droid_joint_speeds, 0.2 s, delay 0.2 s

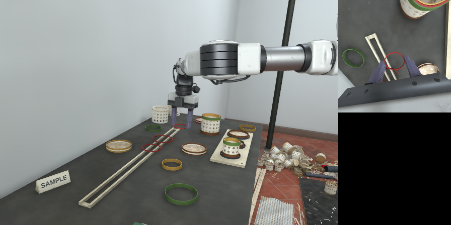R joints -33 86 98 97 95 83 30, 746 -143 56, 1 0 -100, -100 9 -1, 53. Torso joints 615. Base. Camera 438 802 357, 35 -90 -25, -93 -37 5

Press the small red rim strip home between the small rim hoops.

[-0.46, 0.09, -0.02, 0.75, -0.02, 0.05, -0.28, 0.55, 0.001, 0.000, 0.000, 0.00]
